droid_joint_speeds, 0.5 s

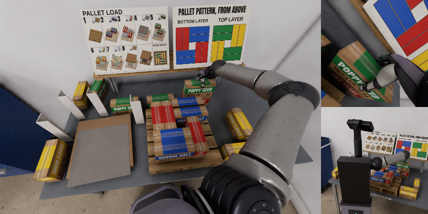R joints 124 67 31 76 -86 -33 26, 554 -467 208, 0 0 -100, 96 -29 0, 70, tips 13 -2 105, 18 81 106, 4 80 105, -11 81 103. Torso joints 725. Base. Head -23 53. Camera 119 -32 729, 56 -23 -80, -39 -92 0

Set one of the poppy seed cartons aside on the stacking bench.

[-0.01, 0.00, 0.00, 0.00, 0.00, 0.01, 0.00, 0.54, 0.005, 0.062, -0.010, -0.002, -0.036, -0.002, 0.000, -0.020, -0.002, 0.002, -0.017, -0.001, 0.000, 0.000, 0.000, 0.000, 0.00, 0.00]
